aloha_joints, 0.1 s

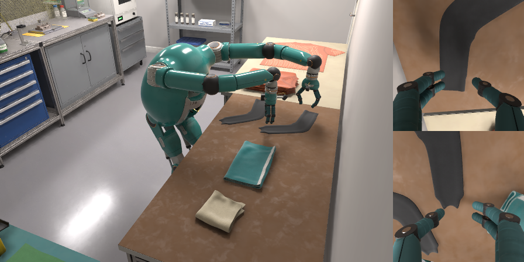R joints 117 23 -75 57 94 -92 108, 574 51 913, -1 0 -100, 66 -75 0, 51, tips 0 -34 145, 12 33 147, -12 33 146. L joints 108 56 -75 50 -85 92 -153, 660 318 916, 0 0 -100, -99 -17 0, 50, tips 0 34 145, 12 -33 146, -12 -33 147. Torso joints 405. Base. Camera 1258 -1249 1738, -57 63 -53, 75 66 -3
[1.890, 0.984, -1.310, 0.871, -1.486, 1.605, -2.667, 0.39, 0.000, 0.034, 0.145, 0.012, -0.033, 0.146, -0.012, -0.033, 0.147, 2.048, 0.398, -1.302, 1.000, 1.635, -1.611, 1.892, 0.40, 0.000, -0.034, 0.145, 0.012, 0.033, 0.147, -0.012, 0.033, 0.146, 0.405, 0.000, 0.000, 0.000]

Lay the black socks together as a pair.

[1.891, 0.981, -1.311, 0.867, -1.487, 1.605, -2.667, 0.40, 0.000, 0.034, 0.145, 0.012, -0.033, 0.146, -0.012, -0.033, 0.147, 2.047, 0.399, -1.302, 0.999, 1.635, -1.611, 1.890, 0.40, 0.000, -0.035, 0.145, 0.012, 0.033, 0.147, -0.012, 0.033, 0.146, 0.405, -0.003, 0.019, -0.005]
